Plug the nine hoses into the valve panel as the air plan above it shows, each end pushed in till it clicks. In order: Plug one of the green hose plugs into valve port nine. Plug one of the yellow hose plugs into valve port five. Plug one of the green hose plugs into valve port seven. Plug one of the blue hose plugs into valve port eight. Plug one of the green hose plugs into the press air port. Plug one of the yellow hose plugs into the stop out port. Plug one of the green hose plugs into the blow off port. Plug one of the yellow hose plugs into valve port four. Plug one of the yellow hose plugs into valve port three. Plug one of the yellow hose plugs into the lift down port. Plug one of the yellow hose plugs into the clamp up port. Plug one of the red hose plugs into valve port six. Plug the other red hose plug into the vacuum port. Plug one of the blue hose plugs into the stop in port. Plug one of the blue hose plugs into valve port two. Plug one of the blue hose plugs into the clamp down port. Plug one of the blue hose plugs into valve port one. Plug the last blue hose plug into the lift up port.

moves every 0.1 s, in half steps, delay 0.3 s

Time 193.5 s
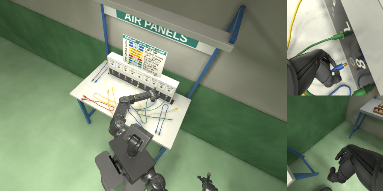C554 R631795289471578555590542487014t514521590i514558592m505537562r492534556l482533550e578751206 L571841482580558514559425469004t515473591i515452593m506462553r491464546l482465542e487787428

L506496510
L505498512
L505498512
hold
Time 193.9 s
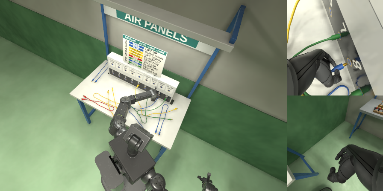C554 R631795289471578555590542487014t514521590i514558592m505537562r492534556l482533550e578751206 L572841484580558514559425469004t515473591i515452593m506462553r491464546l482465542e489787428

L498498499t502487493i503513492
Lt502485492i503515490
hold
hold
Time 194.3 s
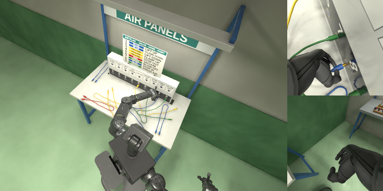C554 R631795289471578555590542488014t514521590i514558592m505537562r492534556l482533550e578751206 L573841486580558514559425469004t514473591i515451593m506462553r491464546l482465542e492787428

hold
hold
hold
L497498498t502488494i502512492
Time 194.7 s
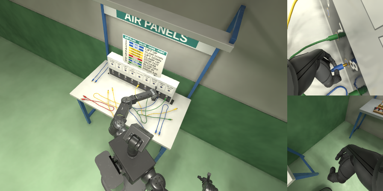C554 R631795289471578555590542487014t514521590i514558592m505537562r492534556l482533550e578751206 L573841485580558514559425469004t515473591i516451593m506462553r491464546l482465542e491787428

L496498495
L493498496i502512493
L492500498
L495500502
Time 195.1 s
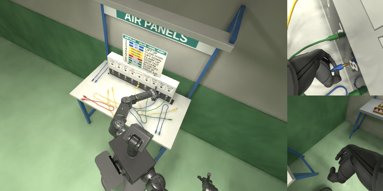C554 R631795289471578555590542487014t514521590i514558592m505537562r492534556l482533550e578751205 L573841485580558514559425469004t515473591i515452593m506462553r491464546l482465542e491787428

L498500503
L502500505
L502500508
L502498508
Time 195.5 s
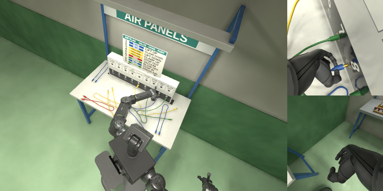C554 R631795289471578555590542488014t514521590i514558592m505537562r492534556l482533550e578751205 L572841485580558514559425469004t515473591i519452593m506462553r491464546l482465542e490787428

Lt503486492i499514490
L498500499t505483491i500517488
Lt505483490
hold
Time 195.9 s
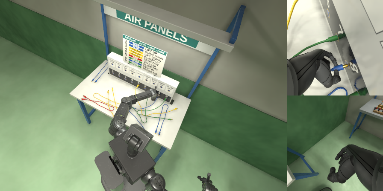C554 R631795289471578555590542488014t514521590i514558592m505537562r492534556l482533550e578751206 L572841486580558514559425469004t513473591i519452593m506462553r491464546l482465542e492787428

hold
hold
hold
L498498499t503486493i503514491m500499499
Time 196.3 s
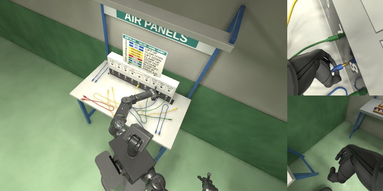C554 R631795289471578555590542487014t514521590i514558592m505537562r492534556l482533550e578751206 L572841486580558514559425469004t515473591i515451593m506462553r491464546l482465542e491787428

L497498496t502488494i502512493
L497498494
L498500495t502488494m500500501
L500502496i499512492
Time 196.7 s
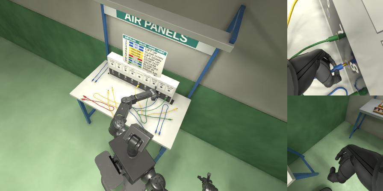C554 R631795289471578555590542487014t514521590i514558592m505537562r492534556l482533550e578751206 L572841486580558514559425469004t515473591i515452593m506462552r491464546l482465542e491787428

L503500499
L503500502
L503498506
L502498508
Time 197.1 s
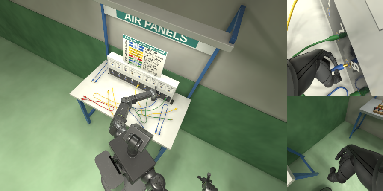C554 R631795289471578555590542488014t514521590i514558592m505537562r492534556l482533550e578751206 L572842485580558514559425469004t515473591i518452593m506462553r491464546l482465542e491787428

L502498508t504486492i501514490
Lt505483491i501516488
Lt506481489i503518486
Lt505479487i504519485
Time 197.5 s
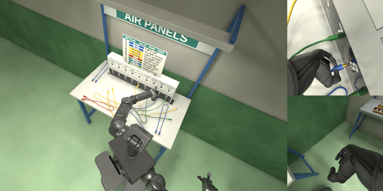C554 R631795289471578555590542488014t514521590i514558592m505537562r492534556l482533550e578751206 L573841486580558514559425469004t514473591i517451593m506462553r491464546l482465542e492787428

Lt505477485i505521483
Lt505476484
Li505522482
L498498499
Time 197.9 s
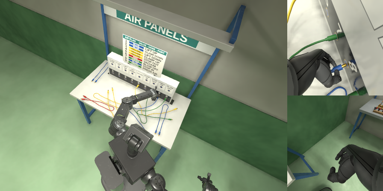C554 R631795289471578555590542488014t514521590i514558592m505537562r492534556l482533550e578751206 L573842486580558514559425469005t515474591i515451593m506462553r491464546l482465542e493787427

L496498495
L493500496
L494502499
L496500503t503480488i504518487m500500499
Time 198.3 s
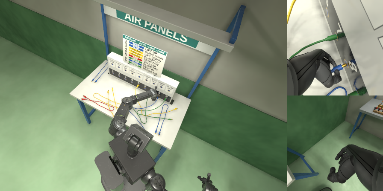C554 R631795289471578555590542488014t514521590i514558592m505537562r492534556l482533550e578751206 L573841486580558514559425469004t516473591i515452593m506462553r491464546l482465542e493787427

L500498504t502485492i503514491
L502498508t502488494i502511493
L503498511t502487493i503512492
Lt502484491i503515490
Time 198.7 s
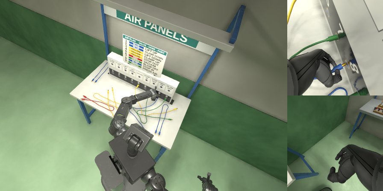C554 R631795289471578555590542487014t514521590i514558592m505537562r492534556l482533550e578751206 L573842486580558514559425469004t516473591i515452593m506462552r491464546l482465542e492787428

Lt503482490i503517488
Lt503480489i504518487m500500501
L502498505t504478487i505520485
L499500502t504476485i505522483
